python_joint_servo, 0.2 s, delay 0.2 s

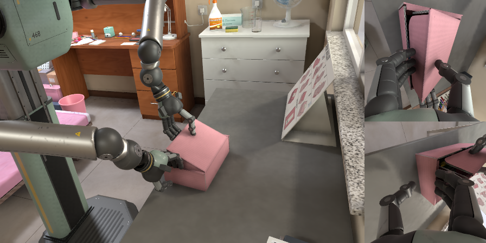R joints 45 42 -62 77 -52 4 26, 583 -141 829, 18 63 -75, 7 75 65, 40, tips 0 -29 145, 23 29 147, 0 28 146, -23 28 146. L joints 91 11 -123 95 -50 -28 -16, 579 24 876, 45 -5 -89, 88 -11 46, 40, tips 0 30 145, 23 -28 147, 0 -28 146, -23 -28 147. Torso joints 811. Base. Camera 921 -810 1439, -34 80 -49, 94 33 -10
right.servo_j([0.783, 0.733, -1.087, 1.349, -0.900, 0.072, 0.450])
right.gripper.move(0.040)
right.move_thumb(0.000, -0.029, 0.145)
right.move_index(0.023, 0.029, 0.147)
right.move_middle(0.000, 0.028, 0.146)
right.move_ring(-0.023, 0.028, 0.146)
left.servo_j([1.588, 0.197, -2.150, 1.659, -0.869, -0.493, -0.280])
left.gripper.move(0.040)
left.move_thumb(0.000, 0.030, 0.145)
left.move_index(0.023, -0.028, 0.147)
left.move_middle(0.000, -0.028, 0.146)
left.move_ring(-0.023, -0.028, 0.147)
torso.move(0.811)
base.move(0.000, 0.000, 0.000)

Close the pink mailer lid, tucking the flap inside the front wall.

right.servo_j([0.782, 0.730, -1.093, 1.349, -0.897, 0.054, 0.448])
right.gripper.move(0.039)
right.move_thumb(0.000, -0.030, 0.145)
right.move_index(0.023, 0.019, 0.145)
right.move_middle(0.000, 0.028, 0.147)
left.servo_j([1.564, 0.195, -2.175, 1.680, -0.837, -0.575, -0.273])
left.gripper.move(0.038)
left.move_index(0.023, -0.027, 0.147)
left.move_middle(0.000, -0.027, 0.147)
left.move_ring(-0.023, -0.027, 0.147)
